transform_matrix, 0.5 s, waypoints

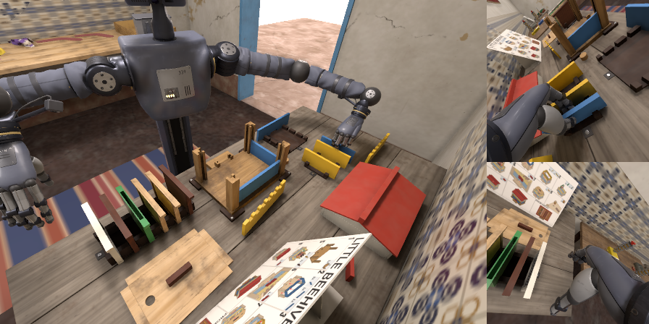R 456 -406 223, 0 0 -100, 100 0 0, 96, tips 15 -12 123, 21 106 124, 4 106 125, -13 107 122, -28 104 102. L 485 549 66, 0 0 -100, -26 97 0, 8, tips 15 -33 125, 24 -57 126, 7 -57 126, -10 -40 66, -22 -39 60. Base. Camera 932 -188 635, -63 38 -67, 49 87 4
right matrix: -0.001 1.000 0.000 0.456 1.000 0.001 0.000 -0.406 0.000 0.000 -1.000 0.223; gripper: 0.096; thumb: 0.015 -0.012 0.123; index: 0.021 0.106 0.124; middle: 0.004 0.106 0.125; ring: -0.013 0.107 0.122; little: -0.028 0.104 0.102
left matrix: -0.966 -0.259 0.001 0.485 -0.259 0.966 -0.003 0.549 0.000 -0.003 -1.000 0.066; gripper: 0.008; thumb: 0.015 -0.033 0.125; index: 0.024 -0.057 0.126; middle: 0.007 -0.057 0.126; ring: -0.010 -0.040 0.066; little: -0.022 -0.039 0.060
base: 0.000 0.000 0.000

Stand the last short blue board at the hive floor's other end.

left matrix: -0.966 -0.259 0.001 0.485 -0.259 0.966 -0.003 0.548 0.000 -0.003 -1.000 0.075; gripper: 0.000; thumb: 0.016 -0.047 0.120; index: 0.022 -0.050 0.123; middle: 0.006 -0.051 0.123; ring: -0.010 -0.040 0.061; little: -0.020 -0.040 0.054
